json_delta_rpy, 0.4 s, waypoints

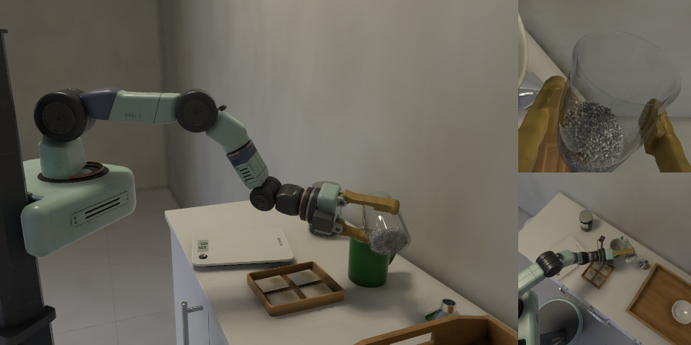R 247 -522 150, 6 -99 -13, -33 -14 93, 67. Camera -474 -594 439, 88 38 -27, 40 -92 1

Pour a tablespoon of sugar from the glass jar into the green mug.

{"arm": {"position": {"x": 2.8, "y": 1.0, "z": 3.1}, "rotation": {"roll": -4.8, "pitch": 11.2, "yaw": 0.9}, "grip": 0.59}}
